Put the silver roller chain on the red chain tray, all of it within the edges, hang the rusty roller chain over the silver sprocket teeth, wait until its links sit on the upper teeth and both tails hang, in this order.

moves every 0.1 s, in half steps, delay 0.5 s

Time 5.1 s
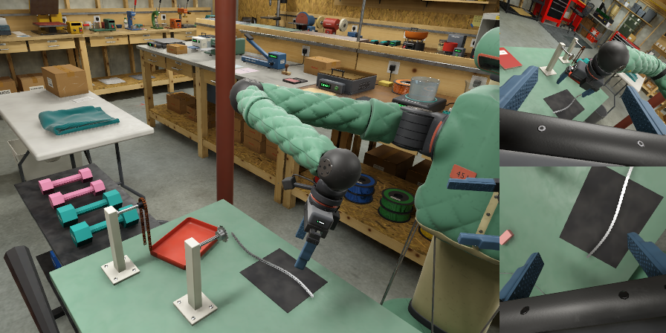C527 R531640415469595498515507599110e500577531 L592586383403510523518467592110e729654315

R474514537507518511500e507470491
R475512535505516512500e507474491
R477508532505514512500e507478489
R479506528505512510500e505480491
R483504526505510508500e505484489
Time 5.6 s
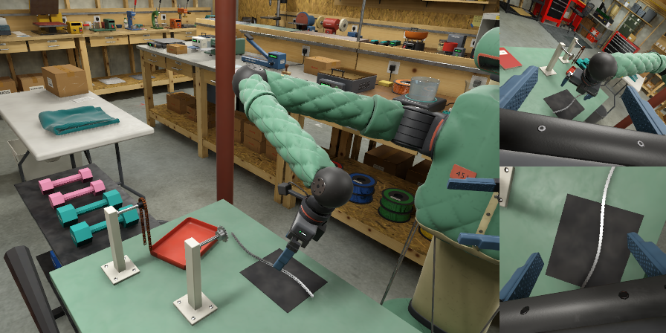C527 R523647424459590514534501594110e502567531 L592586384403510523518467592110e729654315

R486502523505510506500e503488492
R488500519503508506500e503492492
R491500513e503494490
R495500511502502504500
R499496506500502502500
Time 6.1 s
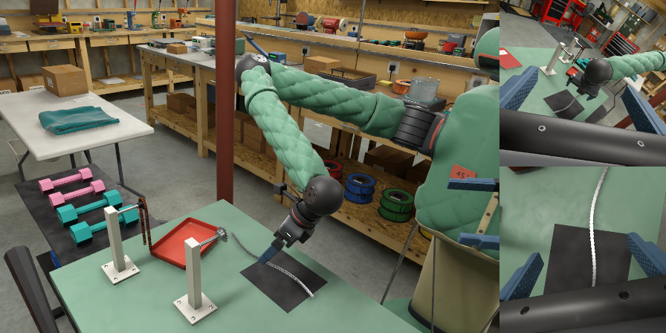C527 R517651432454585524546500589110e504560531 L592586383403510523518467592110e729654315

hold
hold
hold
hold
hold
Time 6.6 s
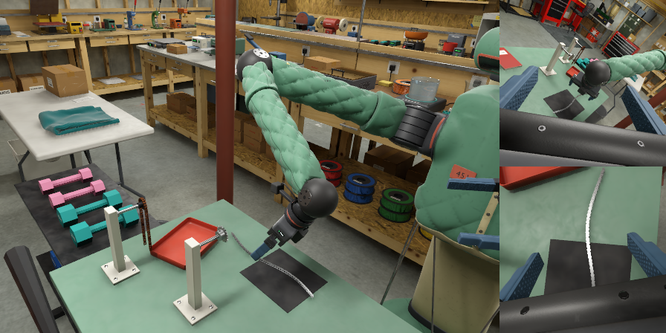C527 R514651436451583528550500587110e505558531 L592586384403510523518467592110e729654315

R502496502
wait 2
R500496502
hold
R500498502500500500470
R502512502
R500528504500502500460
R501544506500504500460
R499550506500504500460
R501544506500504500473e494522477
R500534504
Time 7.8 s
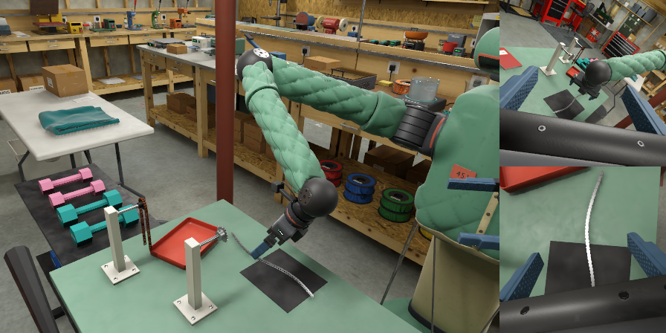C527 R514651436452583528550500586098e504558532 L592586383403510523518467592110e729654315

R502524502
R502518502
R502510502
hold
hold
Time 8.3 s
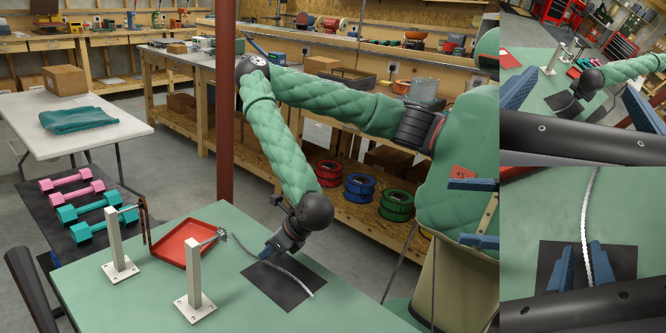C527 R514663437453583530553500585022e503563529 L592586383403510523518467592110e729654315

R500498502500500500478
hold
hold
hold
hold
hold
